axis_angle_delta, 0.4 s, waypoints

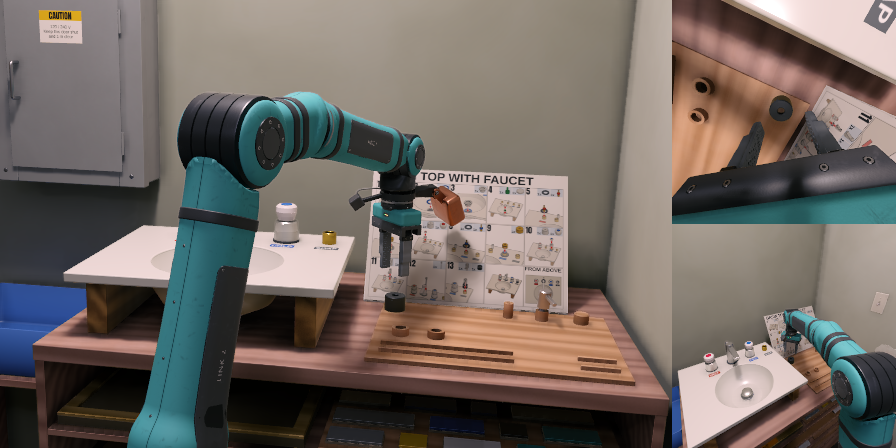R 672 -346 918, 0 0 -100, 89 46 0, 58. Base. Camera -841 -192 1328, 98 -2 -21, -2 -100 3

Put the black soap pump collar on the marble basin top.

position: -0.4 -0.4 -5.4; rotation: 0.57 0.18 0.80 1.0
base: 0.0 0.0 0.0
